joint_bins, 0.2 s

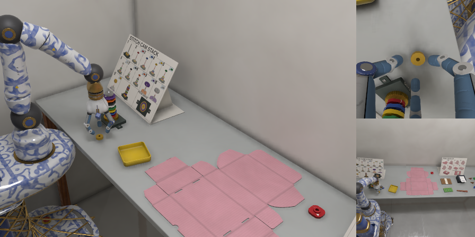R joints 10 -5 -9 139 -1 46 -142, 310 -91 832, 0 0 -100, -55 83 0, 50, tips 0 -33 147, 28 16 147, -29 16 147. Torso joints 384. Base. Camera -276 -1291 1719, 54 64 -54, 77 -63 2

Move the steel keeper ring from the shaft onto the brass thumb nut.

127 124 132 103 128 156 158 91 128 128 128 128 128 128 128 128 128 128 128 128 128
